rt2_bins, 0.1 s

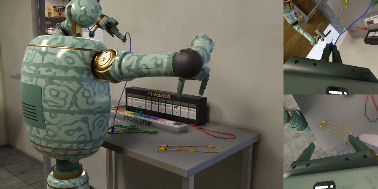R 376 -365 1082, 6 29 -96, 98 -21 0, 110. L 324 -3 1308, 20 -81 -56, 82 45 -36, 11. Base. Camera -683 -1152 1311, 69 70 -18, 71 -70 0

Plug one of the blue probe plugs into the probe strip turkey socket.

0 128 128 128 128 128 128 0 127 119 119 129 130 125 255 128 128 128
